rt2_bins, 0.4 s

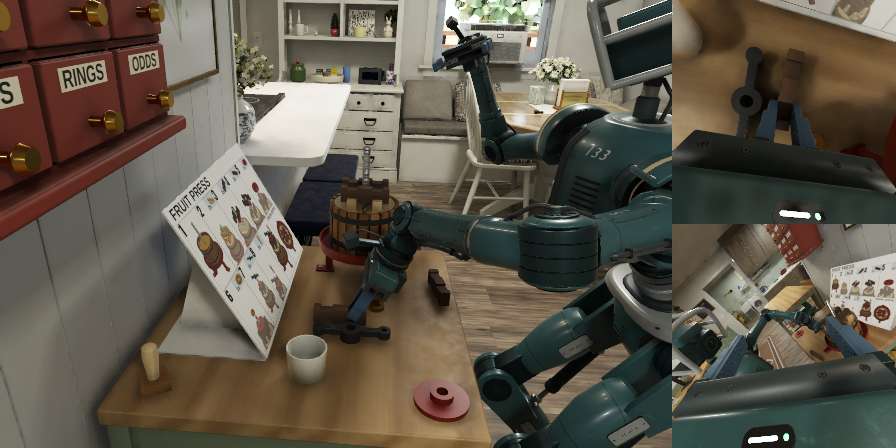R 325 -323 446, 30 95 -7, 86 -30 -41, 110. L 540 163 29, 46 0 -89, -1 -100 0, 19. Base. Camera 520 965 550, 7 -92 -40, -100 -8 2

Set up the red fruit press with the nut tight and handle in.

0 128 128 128 128 128 128 0 134 118 166 128 128 104 255 128 128 128
